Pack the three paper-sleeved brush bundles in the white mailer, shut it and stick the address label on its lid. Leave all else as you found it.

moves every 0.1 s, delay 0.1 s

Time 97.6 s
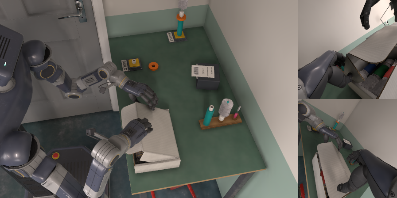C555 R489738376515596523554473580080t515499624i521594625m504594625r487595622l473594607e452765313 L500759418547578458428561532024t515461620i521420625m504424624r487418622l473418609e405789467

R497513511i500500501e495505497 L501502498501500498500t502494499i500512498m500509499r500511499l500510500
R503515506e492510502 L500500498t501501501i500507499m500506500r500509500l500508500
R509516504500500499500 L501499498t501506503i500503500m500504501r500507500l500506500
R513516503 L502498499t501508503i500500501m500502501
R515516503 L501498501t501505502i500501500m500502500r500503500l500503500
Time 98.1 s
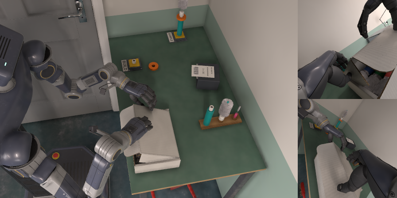C555 R493747379515596522553473580082t516497624i521594626m504594625r487595622l473594607e448769313 L500759417548577459429562533025t514467623i521425625m504430625r487430621l473427609e405789467

R515515503501500499500 L502497506t501511502m500495500r500496500l500494500
R512514502502500499500t498503501 L504495515500499499500t501515501i500501500m500495500r500495500l500495500
R508514501503500498500 L507495524500498498500t500515501i500497500m500494500r500493500l500493500
R504511500t495506501 L509497523500497498500t500509501
Rt495506501 L505499513i500498500r500497500
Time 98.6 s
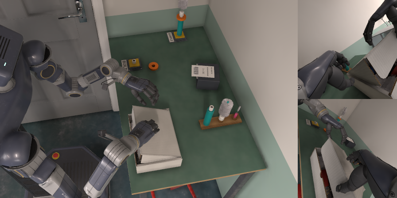C555 R497753380516595525553470580082t516497624i521594626m504594625r487595622l473594607e444774315 L504757426551576460429563531045t515483624i521424625m504424625r487423621l473421609e406788470

R499501500t496505500
Rt497505500 L499499500
Rt497505500 Lt500499500
R499500500500500500500
hold
R500499500 L499500500
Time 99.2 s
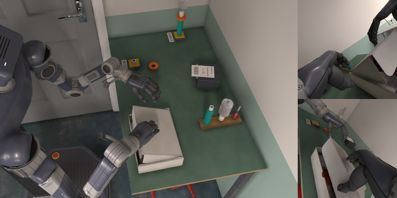C555 R497754380516596525553470580080t514499624i521594626m504594625r487595622l472594607e443775315 L504757427551576461429563531045t515484625i521423625m504423625r487422621l473420609e406788470

hold
hold
R500501500t499504501 L501499504
R500503500501500499500 L504499508500499499500
R499505499 L509500516500497498500
R498508499t499504500 L514501524500496497500
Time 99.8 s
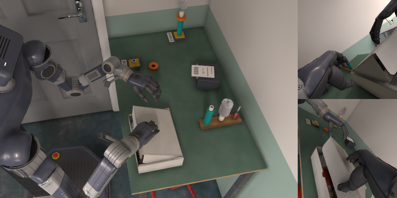C555 R497755380517595525553469579079t515501625i521595626m504594625r487595622l472594607e442776316 L507757432554575462430565529045t515483625i521423625m504423625r487422621l473420609e406788471

R497511499499499500500t499503500 L520503532500494496500
R495512499497499502500t500502500m500499500r500495500l500497501 L526505539501492494500
R493513500494500504500t500505501i500497501m500498500 L530506544501491493500
R492513501491500506500t499504501 L533507546501490493500
R492512501489499507500t499504500i500496500r500498500 L534507547501489493500
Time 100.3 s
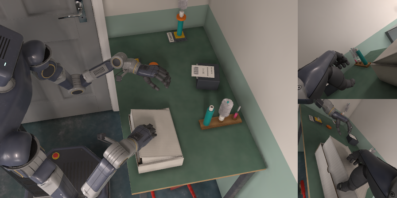C555 R494761379512598518554478581077t516502625i521595626m504593625r487590622l473589609e441777316 L522760452565570471433571520045t515483625i521423625m504423625r487422621l473420609e408786474

R492510501487499508500t499505500i500496500m500498500 L534507546501490493500
R492509501488500508500t499506500i500496500m500497500l499502499 L533507544501490493500e511491511
R494508501489500507500t499494499i501501500m500501500r500505500l499507498 L532507541501490493500e513490510
R496507501491500506500 L529507535501490494500e514491507
R497505501494500504500 L525506529501491494500e514492505
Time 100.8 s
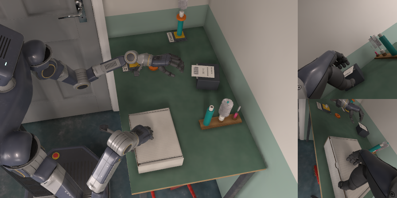C555 R491766379499600498555502583077t515502625i521593626m504594625r487593622l473592608e448771316 L541764476577562486439579510045t515483625i521423625m504423625r487422621l473420609e414782479

R498504500497499502500m501501500 L519504521500494495500
R498503500498499501500 L513502515500495497500
L508501508501497498500
R499503500499500502500m501500501 L504501503
R499503500 L501500502500499499500
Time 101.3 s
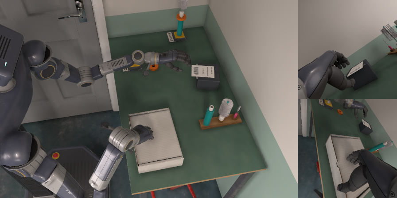C555 R491766379497600495555506583080t515499624i521594626m504595624r487594622l472594608e449770317 L548766484581558492443582506045t515483625i521423625m504423625r487422621l473420609e419779480

Rl500502499 L500499500
Ri499500499m501499501
hold
Rm501499502
hold
Ri500500501 L499499499
L499499498
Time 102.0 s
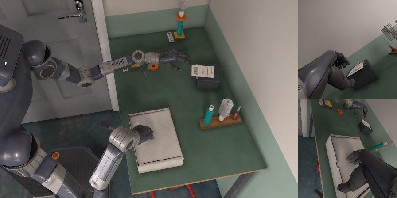C555 R491766379498600495555505583080t515499624i521594625m504595625r487594622l473593608e450770317 L548766484582557493443582505045t515483625i521423625m504423625r487422621l473420609e419780479

hold
hold
hold
R499501497499499501500m502499501 L502500499t500494500i500504501m500504501r500505500l500505500
R501497493499498501500 L504502499
R505492487499497501500e505488488 L508503499t500494499i500505500m500505500r500505500l500504500
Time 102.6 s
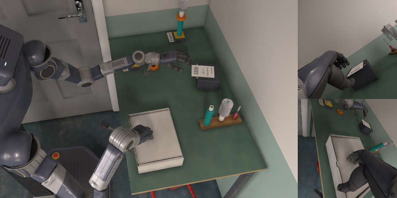C555 R491766378497600495554506584080t515499624i521594626m505595626r487594622l473593608e450769316 L549767484582557492443582505038t515479625i521426626m504426626r487426622l473424609e419779479

R509487480500495501500m500499500e506482480 L510503499t500495500i500507500m500506500r500505500l500505500
R513485471500494500500m499500499e504478474 L512504498t500496500i500507500m500506500r500505500
R516484465500492500500e502477472 L513504498t500497500i500506500m500505500r500505500l500505500
R518485461500491500500e499475472 L513502497t500495500i500507500m500506500r500505500l500505500
R518487460500491500500m499501500e498476474 L510501498i500507500m500506500r500505500l500505500
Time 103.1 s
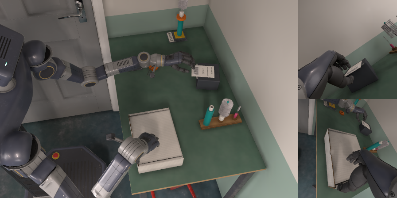C555 R500758360497600494541507591080t515499624i521594626m505594625r487594622l473593608e451758303 L557769483581557492443582505021t515472625i521437626m504436626r487434622l473432609e425777478

R517489463500492500500e498478479 L506500499t500495500i500507500m500506500r500505500l500505500
R514491468500493500500e498478481 L503499500t500495500i500507500m500506500r500505500l500505500
R510493477500495500500e499483487 Lt499495500i500507500m500506500r500505500l500505500
R506496486500497500500e500492495 Lt499495500i500507500m500506500r500505500l500505500
R502498494 L499499500t500495500i500505499m500506500r500505500l500505500
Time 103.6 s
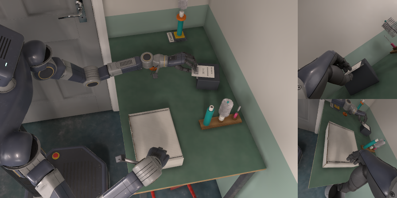C555 R507754347498600494531506595080t515499624i521594626m504595625r487594622l473593608e450748294 L559769483582557493443582505004t515465625i521447626m504445626r487442622l473440609e427776477

Lt500495500m500505500r500505500l500505500
Lt500498499i500503499m500501499r500506500l500506500
R499499500 Lt501494498i500506499m500501499r500509500l500509500
Lt501489496i499508497m501503498
Lt501486495i499510496m501504498
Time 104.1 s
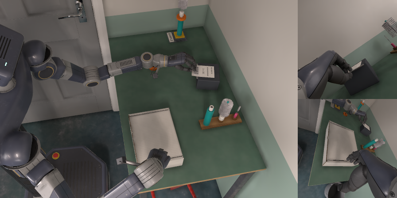C555 R507754347498600494531507595080t515499624i521594626m504595625r487594622l473593608e450748294 L559769483582557493443582505000t515463624i521450625m504448625r487451623l473450609e428775477

Lr501504498
Lt502485495i499507497m500502499
hold
L499498500
L500495500
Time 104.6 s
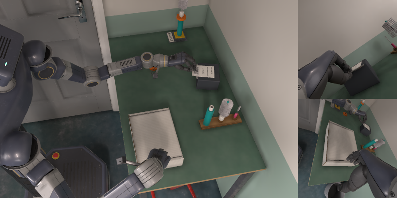C555 R507754347498600494532507595080t515499624i521594626m504595625r487594622l473593608e450748294 L559769483582557493443582505000t515463624i521451625m504449624r487451622l473451609e428775477

L502489500
L503482500
L503475500
L503470499
L500466495500502500500e506484515
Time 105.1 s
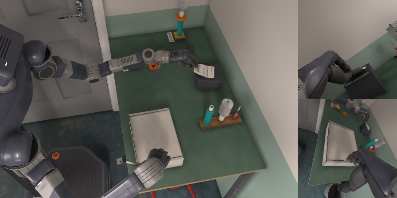C555 R507754347498600494531507595080t515499624i521594626m504595625r487594622l473593608e450748294 L561756482582557492443582506000t514461624i521452625m504448625r488454621l473451609e430770482

L496467489500505500500e504486514
L489470480500508499500
L482475470500512499500
L476481461500516499500
L472486454500519499500
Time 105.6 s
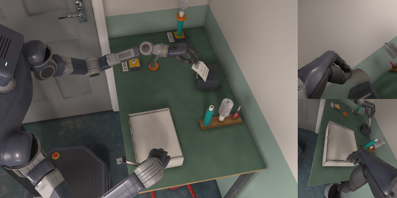C555 R507754347498600494531507595080t515499624i521594626m504595625r487594622l473593608e450748294 L554744469579557478446582516000t514461624i521452625m504448625r488454621l473451609e429768486

L469490451500520499500
L469494450500521500500e496505498
L470496449500522500500e499503497
L470498449500522500500e501503494
L469499449500521500500e503503493
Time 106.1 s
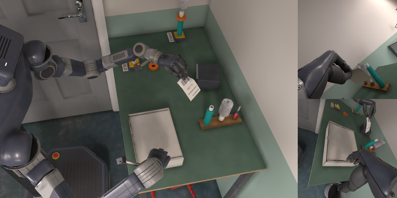C555 R507754347498600494532507595080t515499624i521594626m504595625r487594622l473593608e450748294 L538741441565556449456583536000t514461624i521452625m504448625r488454621l473451609e427771484

L470499449500521500500e505502493
L470499449500522500500e508500491
L471500449500521501500i500504498e510499490
L471500449500521501500e511498489
L471501449500521500500e513497488
